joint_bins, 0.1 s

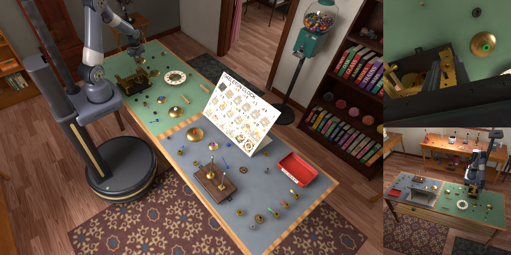R joints -23 32 103 6 43 -70, 413 182 132, 0 6 -100, 100 -2 0, 26. Torso joints 577. Base. Camera -134 -1192 1099, 38 52 -77, 80 -60 -1

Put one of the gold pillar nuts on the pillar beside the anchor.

128 128 128 128 127 128 41 128 128 128 128
